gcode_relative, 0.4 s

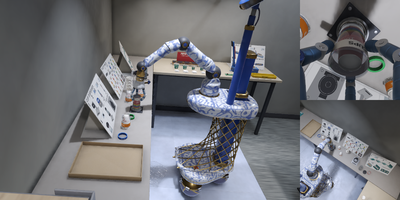R 617 108 103, 10 -3 -100, -16 99 -4, 56, tips 0 -36 146, 31 17 146, -32 19 146. Base. Camera 524 1603 877, 0 -89 -46, -100 -3 7

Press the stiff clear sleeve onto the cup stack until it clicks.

G91 G1 X0.1 Y0.0 Z-0.5 A0.0 B0.0 C0.0 S69.6
M100 (thumb) 0.0 -8.7 0.3
M100 (index) 7.6 5.5 0.2
M100 (middle) -7.1 3.8 -0.1
